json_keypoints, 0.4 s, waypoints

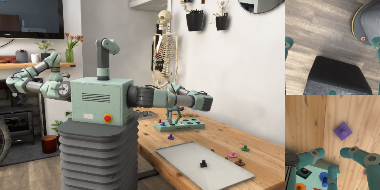R 465 -307 105, 1 -1 -100, -33 94 -1, 32, tips 0 -24 147, 21 12 147, -21 12 147. L 277 458 287, 0 0 -100, 0 -100 0, 142, tips 0 82 147, 71 -41 147, -71 -41 147. Base. Camera -1037 -480 609, 95 25 -21, 25 -97 2
{"right": {"points": [464.0, -306.6, 224.8, 473.5, -331.9, 105.0, 456.4, -282.6, 104.6], "thumb": [0.0, -24.2, 146.6], "index": [20.9, 11.9, 146.6], "middle": [-20.9, 11.7, 146.6]}, "left": {"points": [276.7, 458.2, 406.6, 276.5, 377.1, 286.7, 276.5, 539.2, 286.6], "thumb": [0.0, 82.0, 146.6], "index": [71.1, -41.0, 146.5], "middle": [-71.1, -41.0, 146.5]}, "base": [0.0, 0.0, 0.000]}

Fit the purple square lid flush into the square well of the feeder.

{"right": {"points": [422.6, -309.7, 198.8, 430.8, -334.8, 78.9, 413.7, -285.5, 78.7], "thumb": [0.0, -23.6, 146.3], "index": [21.1, 11.7, 146.6], "middle": [-21.0, 11.6, 146.5]}, "left": {"points": [277.4, 458.1, 406.5, 277.3, 377.1, 286.4, 277.2, 539.2, 286.6]}, "base": [0.4, 0.4, 0.000]}
